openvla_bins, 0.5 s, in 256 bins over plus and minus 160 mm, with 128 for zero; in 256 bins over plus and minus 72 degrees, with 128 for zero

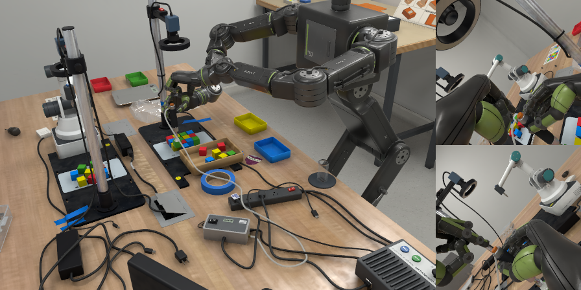R -157 -121 1534, -16 52 -84, -99 -8 14, 18, tips 16 28 125, 21 61 126, 4 60 125, -12 59 122, -28 57 109. L -154 -160 1499, -52 73 45, 80 60 -5, 0, tips 21 -44 80, 18 -48 125, 6 -44 74, -10 -40 66, -22 -39 60. Base. Camera 846, -5 -86 -51

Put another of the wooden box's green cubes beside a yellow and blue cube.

128 132 128 129 127 129 8 128 128 128 128 128 128 128 128 128 128 128 128 128 128 128 128 132 129 127 128 128 0 128 128 128 128 128 128 128 128 128 128 128 128 128 128 128 128 128 128
